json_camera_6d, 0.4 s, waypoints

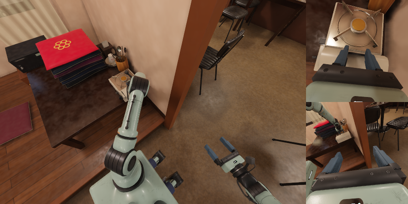R 324 218 609, -40 -62 67, 92 -29 28, 94. L -203 -170 1042, -41 -4 91, 78 -54 32, 50. Camera 930, 0 -51 -86
{"right": {"position": [0.324, 0.218, 0.609], "rotation": [-0.021, -0.728, -0.685, 0.917, -0.288, 0.278], "gripper": 0.094}, "left": {"position": [-0.203, -0.170, 1.042], "rotation": [-0.480, -0.841, -0.251, 0.778, -0.540, 0.321], "gripper": 0.050}}

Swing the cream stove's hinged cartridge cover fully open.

{"right": {"position": [0.324, 0.218, 0.609], "rotation": [-0.021, -0.728, -0.685, 0.916, -0.288, 0.278], "gripper": 0.094}, "left": {"position": [-0.162, -0.143, 0.988], "rotation": [-0.388, -0.818, -0.424, 0.779, -0.537, 0.324], "gripper": 0.044}}
